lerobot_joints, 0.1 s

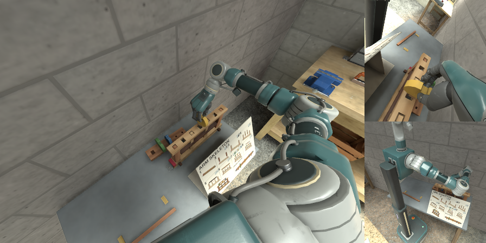R joints 36 62 -44 86 105 -87 -91, 438 -302 295, -4 0 -100, -24 97 0, 12, tips 16 32 124, 25 59 125, 7 59 125, -10 43 56, -22 42 51. Torso joints 897. Base. Head -27 56. Camera 117 -38 866, 50 -25 -83, -45 -89 0
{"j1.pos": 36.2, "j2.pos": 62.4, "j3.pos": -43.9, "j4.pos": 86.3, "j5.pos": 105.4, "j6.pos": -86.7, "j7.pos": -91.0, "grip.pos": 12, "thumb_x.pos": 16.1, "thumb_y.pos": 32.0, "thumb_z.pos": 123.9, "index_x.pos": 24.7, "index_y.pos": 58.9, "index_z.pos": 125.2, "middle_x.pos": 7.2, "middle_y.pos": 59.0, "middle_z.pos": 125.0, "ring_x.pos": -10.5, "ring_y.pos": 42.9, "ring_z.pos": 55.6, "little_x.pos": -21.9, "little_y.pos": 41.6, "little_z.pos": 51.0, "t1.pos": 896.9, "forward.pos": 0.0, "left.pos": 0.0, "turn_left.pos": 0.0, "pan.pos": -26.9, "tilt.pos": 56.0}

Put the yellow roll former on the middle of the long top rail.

{"j1.pos": 36.1, "j2.pos": 62.2, "j3.pos": -44.1, "j4.pos": 86.0, "j5.pos": 105.1, "j6.pos": -86.5, "j7.pos": -91.3, "grip.pos": 0, "thumb_x.pos": 19.4, "thumb_y.pos": 56.1, "thumb_z.pos": 114.8, "index_x.pos": 21.8, "index_y.pos": 45.9, "index_z.pos": 120.3, "middle_x.pos": 5.8, "middle_y.pos": 46.9, "middle_z.pos": 119.2, "ring_x.pos": -10.7, "ring_y.pos": 43.1, "ring_z.pos": 55.3, "little_x.pos": -21.3, "little_y.pos": 40.7, "little_z.pos": 51.7, "t1.pos": 896.8, "forward.pos": -0.1, "left.pos": 0.1, "turn_left.pos": 0.0, "pan.pos": -27.0, "tilt.pos": 56.0}
